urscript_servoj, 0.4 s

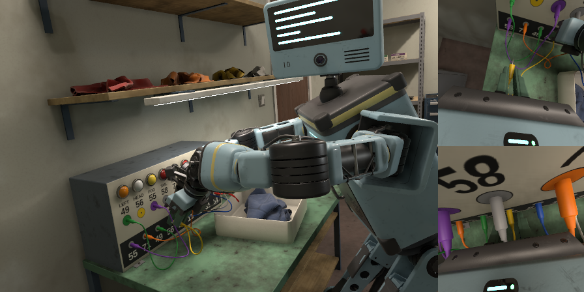R joints 107 1 -94 58 54 -82 93, 669 -37 86, 45 -25 -85, -50 -87 -1, 26. L joints 128 49 -107 107 76 -50 35, 590 186 182, 50 -29 -82, -50 -86 0, 11. Torso joints 422. Base. Camera 382 1007 560, 9 -98 -20, -99 -7 -10
servoj([1.8719, 0.0124, -1.6470, 1.0153, 0.9453, -1.4290, 1.6186]) # right
rq_move(194) # right
servoj([2.2304, 0.8497, -1.8702, 1.8719, 1.3310, -0.8755, 0.6149]) # left
rq_move(230) # left
set_torso([0.422])
set_base([0.000, 0.000, 0.0000])

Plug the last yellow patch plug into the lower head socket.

servoj([1.8992, 0.0293, -1.6264, 1.1051, 0.9552, -1.4956, 1.6587]) # right
rq_move(193) # right
servoj([2.2554, 0.8449, -1.8475, 1.8659, 1.3702, -0.9078, 0.5974]) # left
rq_move(255) # left
set_base([0.000, 0.000, -0.0001])
